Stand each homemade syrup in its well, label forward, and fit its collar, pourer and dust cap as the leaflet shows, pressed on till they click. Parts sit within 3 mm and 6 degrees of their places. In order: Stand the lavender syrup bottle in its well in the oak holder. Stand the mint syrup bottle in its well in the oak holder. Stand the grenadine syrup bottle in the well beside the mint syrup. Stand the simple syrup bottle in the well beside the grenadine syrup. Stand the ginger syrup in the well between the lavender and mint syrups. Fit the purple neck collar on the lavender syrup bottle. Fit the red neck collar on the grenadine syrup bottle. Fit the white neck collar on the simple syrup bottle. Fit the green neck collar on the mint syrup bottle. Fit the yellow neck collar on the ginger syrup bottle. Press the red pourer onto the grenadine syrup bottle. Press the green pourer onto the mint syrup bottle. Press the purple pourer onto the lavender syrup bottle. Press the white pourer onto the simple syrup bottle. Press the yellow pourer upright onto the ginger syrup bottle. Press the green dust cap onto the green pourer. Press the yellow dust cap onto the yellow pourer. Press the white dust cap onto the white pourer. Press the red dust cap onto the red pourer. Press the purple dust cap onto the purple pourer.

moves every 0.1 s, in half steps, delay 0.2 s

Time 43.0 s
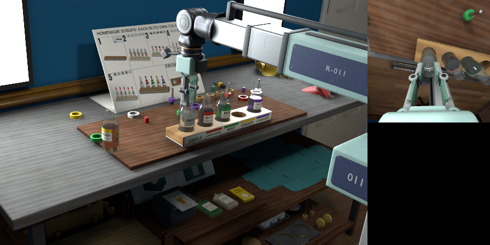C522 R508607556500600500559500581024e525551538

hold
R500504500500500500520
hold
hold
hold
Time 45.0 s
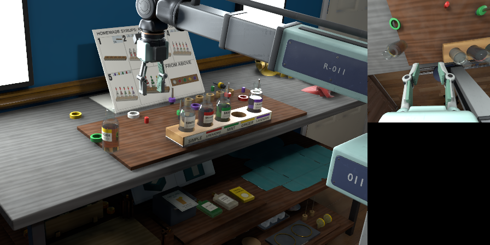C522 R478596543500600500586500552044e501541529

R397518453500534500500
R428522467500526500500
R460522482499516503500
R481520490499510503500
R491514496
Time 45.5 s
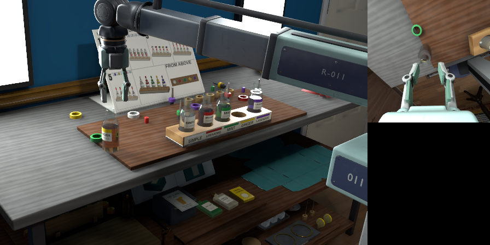C522 R456599533501600500596499528044e478544521

hold
hold
hold
hold
R500514500
R500530500
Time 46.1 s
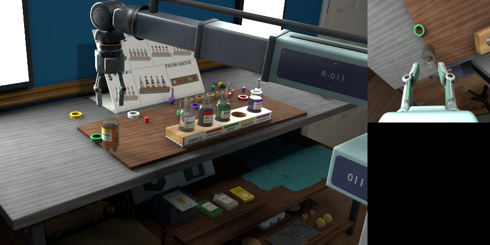C522 R454601533500600500597500525044e476546520

R500542500
R500544500
R500536500
R500528500
R500518500
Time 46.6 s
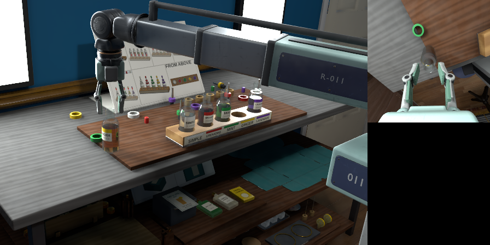C522 R454607533500600500597500525044e476551520

hold
hold
R500500500500500500460
R500500500500500500460
R500500500500500500460
R500500500500500500460
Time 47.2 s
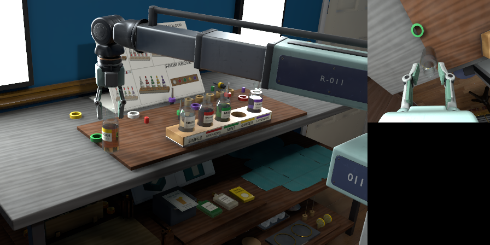C522 R454611533500600500597500525044e476554520

R500500500500500500476
hold
R500498500
R501488502
R504474502
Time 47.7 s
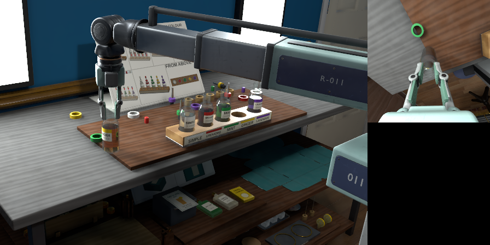C522 R454610532500600500597500525025e476554520

R517454509
R530440515
R537444520
R534456520
R522474515
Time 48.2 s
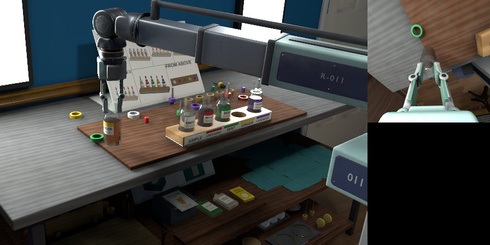C522 R456605534500600500597500525025e478549521

R511488507
hold
hold
R501484502500498500500
R503464501500492500500
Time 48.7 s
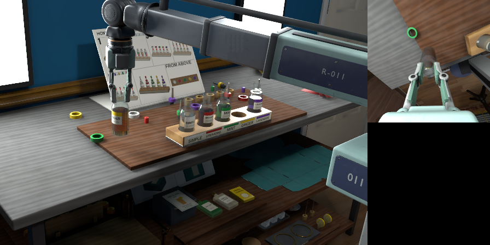C522 R460599536500600500597500525025e482544523

R506430503500484500500
R511398507500476500500
R522374515500468500500
R536362523500464500500
R556362533500462500500
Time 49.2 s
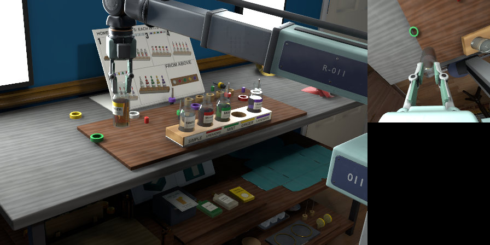C522 R461590537500600500595500532025e482536524

R573370543500462500500
R592388556500462500500
R606406564502462499500
R619428570502462499500
R627446577501462497500
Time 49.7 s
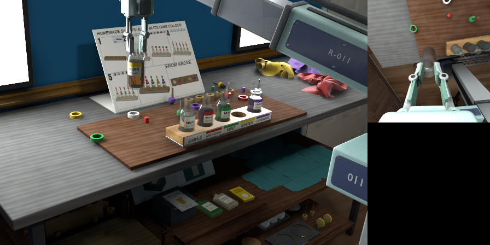C522 R473564544499600500583501555025e492513530

R631464579499462498500
R633478583500462500500
R635490582500460500500
R637500583502460499500
R636512581502460499500
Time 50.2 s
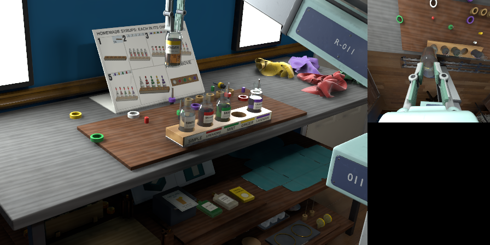C522 R498553559500600500565501576025e514504543

R635524582502462499500
R631540579502462499500
R624556576501462497500
R616576570499462498500
R603594563500460500500
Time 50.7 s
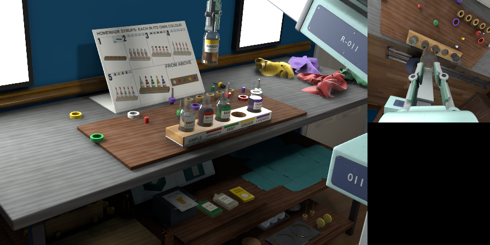C522 R525556576499600500542500591025e539507556

R588614553500460500500
R571628543502462499500
R549632529502464499500
R532626519502468499500
R518600511500474500500
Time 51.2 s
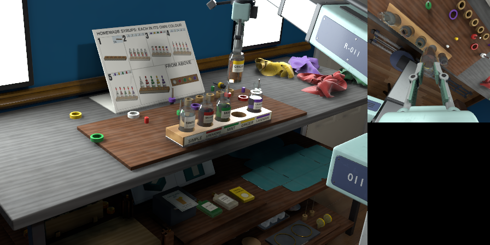C522 R546576588500600499516501599025e556524567

R510572506500482500500
R505546501500488500500
R503530501500492500500
hold
R500506500
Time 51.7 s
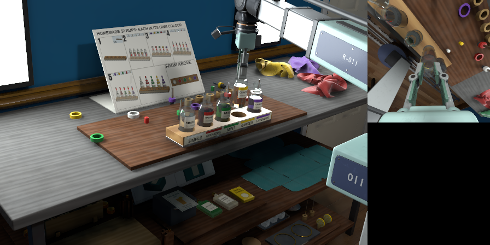C522 R550596591500600500499500600025e560541569

hold
hold
R503506498
R506514499
R508520498
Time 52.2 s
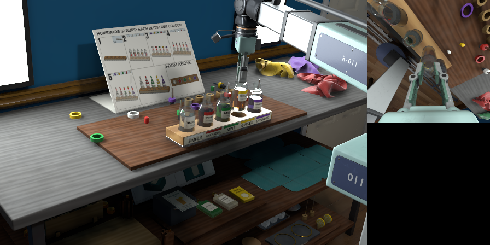C522 R550598591500600500497500600025e560543568

R504524500
R502528499
R500532500
R500532500
R500530500
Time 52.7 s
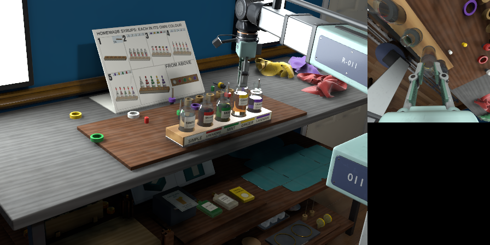C522 R551602591500600500497500600025e561547568

R500524500
R500518500
R500512500
R500508500
hold
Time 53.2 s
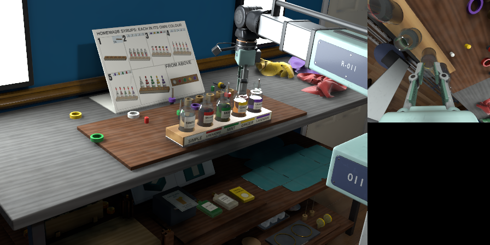C522 R551608591500600500497500600025e561552568

hold
R500504500500500500520
hold
hold
hold
